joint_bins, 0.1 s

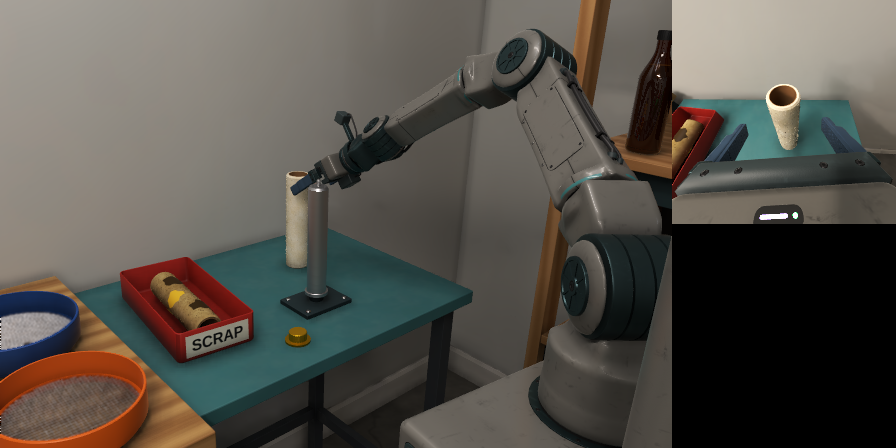R joints 31 55 34 78 22 7 -58, 836 -77 211, 78 22 -59, 27 -96 -1, 106. Torso joints 512. Camera -271 608 603, 78 -52 -35, -55 -84 3

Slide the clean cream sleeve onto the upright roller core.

123 133 125 120 128 130 129 216 128
